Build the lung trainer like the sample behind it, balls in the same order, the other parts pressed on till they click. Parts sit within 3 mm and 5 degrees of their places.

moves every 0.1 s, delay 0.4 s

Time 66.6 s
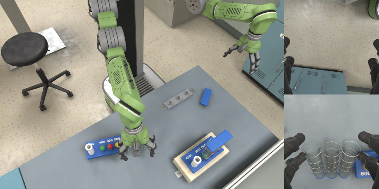C556 R493697319509597478401506487084t518451647i518550646m482551646r482448646e467638406 L614691428500600496435503576126t518574647i518426647m482426647r482574647e564648486

R498493523484502500500
R498494523484502500500m500490500r500510500
R498496523484502500500r500511500
R498498521486502500500m500489500
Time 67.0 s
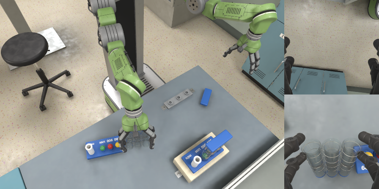C556 R492693326508590458401503488084t518451647i518550646m482552647r482448647e465648422 L614691428500600496435503576126t518574647i518426647m482426647r482574647e564648486

R499500518488501500500
R499501514491501500500m500488500r500512500
R499502509494501500500
R499502505496500500500
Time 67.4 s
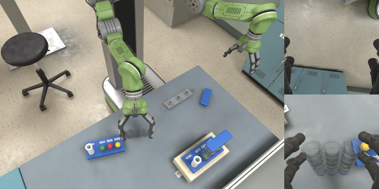C556 R492690335506578438400501491084t518451647i518550646m482552646r482448646e460656442 L614691428500600496435503576126t518574647i518426647m482426647r482574647e564648486

R499502503m500488500r500513500
Rm500487500
Rr500514500
hold
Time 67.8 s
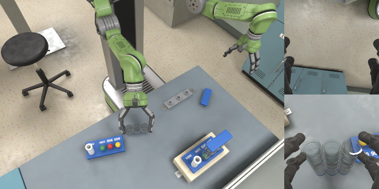C556 R491689339505569428400500492084t518451647i518550646m482551646r482448646e456660453 L614691428500600496435503576126t518574647i518426647m482426647r482574647e564648486

Rm500486500
R500498500498500500500r500515500
R501493499494500499500
R504492495490501499500m500485500r500516500
R507494492486501499500
R509500491485500499500
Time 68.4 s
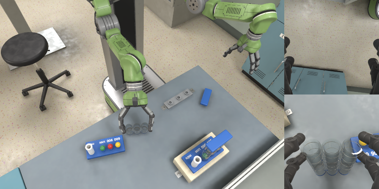C556 R491689340506569428400500492084t518451647i518550646m482551646r482448646e456660454 L614691428500600496435503576126t518574647i518426647m482426647r482574647e564648486

R508506491487499499500m500484500r500517500
R506509495492499499500
R502508499
R500504501499500500500m500483500
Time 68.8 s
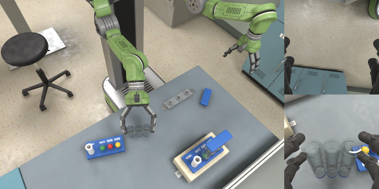C556 R494687337506556418400500493084t518451647i518550646m482551646r482449646e455662456 L614691428500600496435503576126t518574647i518426647m482426647r482574647e564648486

Rr500517500
Rr500518500
Rm500482500
Rt500498499i500501500m500483500r500517499
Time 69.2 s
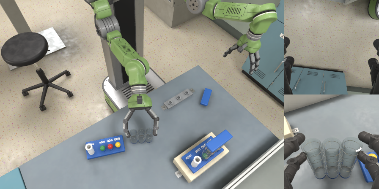C556 R496689334507548412400500492084t518451647i518550646m482551646r482449646e455665457 L614691428500600496435503576126t518574647i518426647m482426647r482574647e564648486

R498503502r500517499
R498503504t500497499i500503500m500485500r500515500
Rt500493501i500508501m500491502r500509502
Rt500493500i500508500m500493502r500506502
R499503501i500506500m500494502r500505502
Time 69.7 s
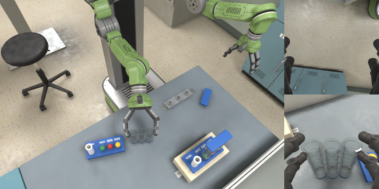C556 R496689334507547412400499492085t518450647i518550646m482551646r482449646e455665457 L614691428500600496435503576126t518574647i518426647m482426647r482574647e564648486

Rm500496502r500504502
Rm500497501r500502501
Rm500498500r500501500
Rm500499500r500500499
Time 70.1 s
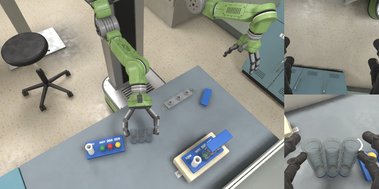C556 R496689335507547412400499492099t518443647i518557647m482552647r482448648e455665458 L614691428500600496435503576126t518574647i518426647m482426647r482574647e564648486

Rm500501500r500498499
Rr500497499
R499500501m500502499r500497499
Rm500504499r500496499
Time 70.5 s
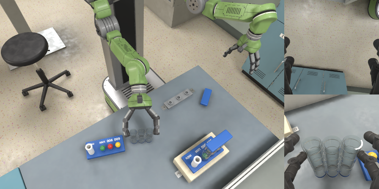C556 R496690335507548412400499492101t518442646i518559647m482553648r482448648e455665458 L614691428500600496435503576126t518574647i518426647m482426647r482574647e564648486

Rm500505499r500496500
Rm500504499r500497500
Rr500498500
hold
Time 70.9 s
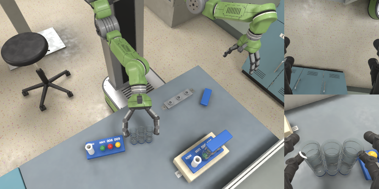C556 R496690335507548412400499492101t518442646i518559647m482554648r482445647e455665458 L614691428500600496435503576126t518574647i518426647m482426647r482574647e564648486

R499498501t501498501i500501500m500502500r500498500
R499493501i500502500m500502500
R499487501t500498500m500502500r500498500
R499486501501496501500
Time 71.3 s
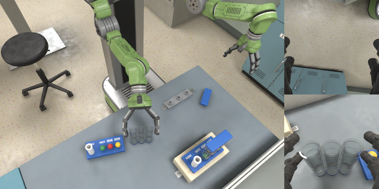C556 R496690335507548412400499492101t518442646i518559647m482558647r482442647e455665458 L614691428500600496435503576126t518574647i518426647m482426647r482574647e564648486

R499489501502491503500
R498494501504486504500
R498495501504484505500
R497496501504483505500
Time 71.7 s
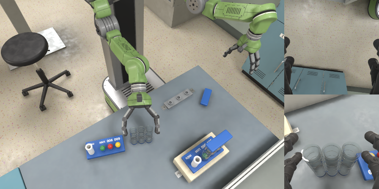C556 R496687335507548413400499491105t518439647i518560647m482560647r482440647e455664458 L614691428500600496435503576126t518574647i518426647m482426647r482574647e564648486

R498496500505483505500
R498496500505482505500
R498496500505482505500
R499496500504483505500
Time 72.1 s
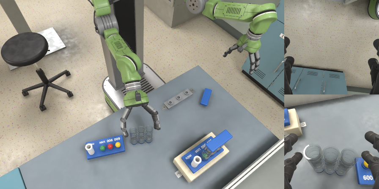C556 R496684336521553418404494472106t518439646i518560647m482560647r482439647e454663458 L614691428500600496435503576126t518574647i518426647m482426647r482574647e564648486

R499495500504483505500
R499495501505482505500
R498496501505482505500
R498496500505483505500
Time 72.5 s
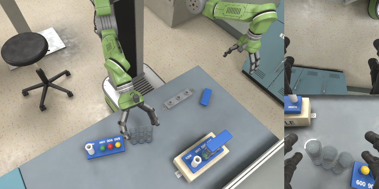C556 R495683336536561429415490448106t518439646i518560647m482561647r482439647e454661454 L614691428500600496435503576126t518574647i518426647m482426647r482574647e564648486

R498496500505483505500
R499496500505483505500
R499495500505483505500
R499495500505483505500
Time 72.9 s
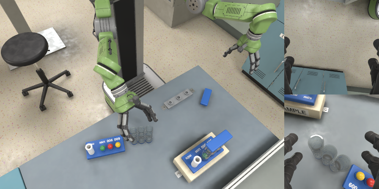C556 R495682336548568444432488427106t518439646i518560647m482561647r482439647e455658447 L614691428500600496435503576126t518574647i518426647m482426647r482574647e564648486

R499496501505483505500
R499496501504483506500
R499496500504483506500
R499496500505483505500
